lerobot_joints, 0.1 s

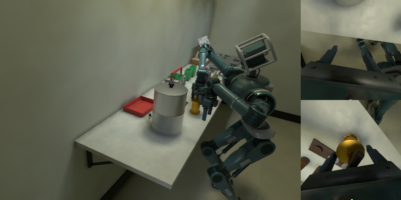R joints 130 25 -117 120 -61 68 52, 343 -70 906, 0 0 -100, -47 88 0, 93. L joints 111 60 -90 126 -70 99 -146, 341 224 947, -1 0 -100, -54 -84 0, 81. Torso joints 266. Base. Camera 701 1350 1574, -1 -90 -44, -100 -2 6
{"right_j1.pos": 129.7, "right_j2.pos": 25.1, "right_j3.pos": -116.7, "right_j4.pos": 119.6, "right_j5.pos": -60.9, "right_j6.pos": 68.0, "right_j7.pos": 52.2, "right_grip.pos": 84, "left_j1.pos": 111.3, "left_j2.pos": 60.3, "left_j3.pos": -90.0, "left_j4.pos": 125.7, "left_j5.pos": -70.2, "left_j6.pos": 98.9, "left_j7.pos": -145.8, "left_grip.pos": 74, "t1.pos": 266.2, "forward.pos": 0.0, "left.pos": 0.0, "turn_left.pos": 0.0}

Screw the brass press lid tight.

{"right_j1.pos": 125.4, "right_j2.pos": 26.7, "right_j3.pos": -112.2, "right_j4.pos": 119.5, "right_j5.pos": -64.0, "right_j6.pos": 71.8, "right_j7.pos": 25.7, "right_grip.pos": 84, "left_j1.pos": 111.3, "left_j2.pos": 60.3, "left_j3.pos": -90.0, "left_j4.pos": 125.8, "left_j5.pos": -70.2, "left_j6.pos": 98.8, "left_j7.pos": -145.8, "left_grip.pos": 74, "t1.pos": 266.3, "forward.pos": 0.1, "left.pos": 0.1, "turn_left.pos": 0.0}
